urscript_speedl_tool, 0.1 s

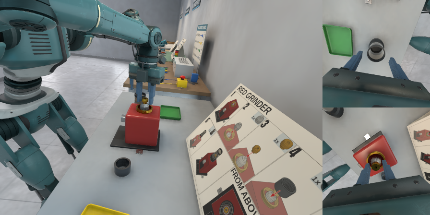R -33 235 546, 0 100 0, 94 0 -35, 35. L -75 280 788, 1 100 0, -99 1 13, 77. Base. Camera 408, 5 43 90, 99 -11 0

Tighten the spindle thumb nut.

speedl(in_tool([0.000, 0.000, 0.000, 0.00, 0.00, 0.00]), a=5) # right
rq_move(175) # right
speedl(in_tool([0.000, 0.000, 0.000, 0.00, 0.00, 0.00]), a=5) # left
rq_move(77) # left
set_base([0.000, 0.000, 0.00])
